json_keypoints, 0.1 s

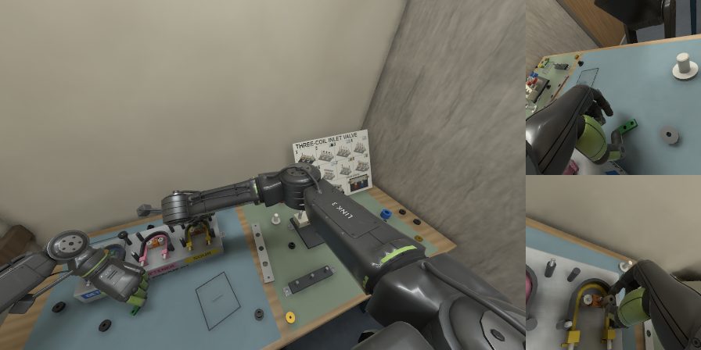R 540 27 941, 0 0 -100, 93 -38 0, 4, tips 16 33 124, 16 58 125, 6 45 62, -10 43 56, -22 42 50. L 398 235 880, 0 0 -100, 63 77 0, 15, tips 17 -25 106, 17 -66 108, 6 -44 74, -10 -40 66, -22 -39 59. Base. Camera 105 -30 1454, 73 -30 -61, -37 -93 0
{"right": {"points": [539.8, 26.4, 1061.3, 529.2, 31.0, 941.3, 551.0, 22.2, 941.3], "thumb": [15.6, 33.4, 123.6], "index": [15.9, 58.4, 125.5], "middle": [6.4, 45.4, 62.4], "ring": [-10.1, 43.4, 55.5], "little": [-22.0, 41.8, 50.5]}, "left": {"points": [397.0, 235.4, 999.8, 408.8, 249.1, 879.8, 386.4, 221.7, 879.7], "thumb": [17.0, -24.7, 106.5], "index": [17.3, -66.4, 107.9], "middle": [6.3, -43.8, 74.4], "ring": [-10.1, -40.0, 65.9], "little": [-21.8, -38.7, 59.5]}, "base": [0.0, 0.0, 0.000]}

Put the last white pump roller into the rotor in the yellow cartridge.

{"right": {"points": [539.5, 27.0, 1050.7, 530.6, 30.9, 930.7, 549.1, 23.4, 930.8], "thumb": [15.6, 39.8, 122.6], "index": [16.9, 49.4, 122.5], "middle": [6.3, 45.4, 62.3], "ring": [-10.2, 43.7, 55.4], "little": [-21.6, 41.8, 50.4]}, "left": {"points": [396.9, 235.5, 998.2, 408.2, 248.7, 878.2, 386.7, 222.4, 878.1], "thumb": [17.1, -25.0, 105.9], "index": [17.8, -64.4, 106.4], "middle": [6.3, -43.8, 73.5], "ring": [-10.2, -40.0, 64.8], "little": [-21.1, -39.1, 58.5]}, "base": [0.1, 0.0, 0.000]}
